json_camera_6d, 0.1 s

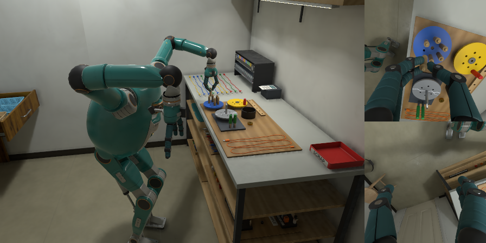R -30 72 952, 2 89 45, 22 -44 87, 126, tips 0 -75 146, 12 74 147, -12 74 147. L 193 -220 1844, 4 89 45, 95 -18 27, 5, tips 0 11 145, 12 -10 146, -12 -12 146. Base. Camera 785, -2 -89 -45
{"right": {"position": [-0.030, 0.072, 0.952], "rotation": [-0.974, -0.079, 0.211, 0.224, -0.441, 0.869], "gripper": 0.126, "thumb": [0.000, -0.075, 0.146], "index": [0.012, 0.074, 0.147], "middle": [-0.012, 0.074, 0.147]}, "left": {"position": [0.193, -0.220, 1.844], "rotation": [-0.324, -0.413, 0.851, 0.945, -0.178, 0.273], "gripper": 0.005, "thumb": [0.000, 0.011, 0.145], "index": [0.012, -0.010, 0.146], "middle": [-0.012, -0.012, 0.146]}, "base": [0.000, 0.000, 0.000]}

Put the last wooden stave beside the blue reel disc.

{"right": {"position": [-0.030, 0.072, 0.952], "rotation": [-0.974, -0.080, 0.211, 0.224, -0.440, 0.869], "gripper": 0.126, "thumb": [0.000, -0.075, 0.146], "index": [0.012, 0.074, 0.147], "middle": [-0.012, 0.074, 0.147]}, "left": {"position": [0.194, -0.190, 1.859], "rotation": [-0.324, -0.415, 0.850, 0.945, -0.179, 0.273], "gripper": 0.000, "thumb": [0.000, 0.002, 0.140], "index": [0.012, -0.004, 0.143], "middle": [-0.012, -0.003, 0.143]}, "base": [0.000, 0.000, 0.000]}
